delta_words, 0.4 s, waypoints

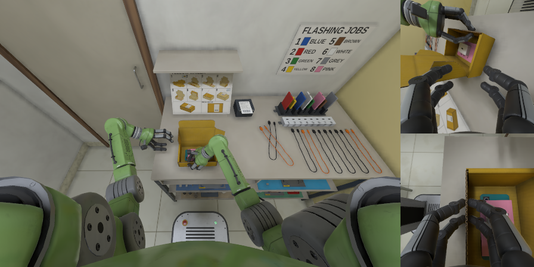R -46 750 302, -50 87 0, -4 -2 100, 0, tips 19 -9 146, 18 7 147, -18 7 147, -18 -9 147. L -178 670 389, 79 62 3, -59 77 -25, 57, tips 18 37 147, 18 -36 147, -18 -36 147, -18 36 147. Base. Head 0 56. Camera 797, 0 83 56, 100 0 0

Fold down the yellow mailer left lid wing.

R right 2 up 11 near 1 tipaway 0 open 14t500491500i500511499m500511499r500490499 L left 17 down 2 near 8 tipnear 12 ccw 7 tipright 3 open 52t500526500i500473500m500473500r500527500 B500500500
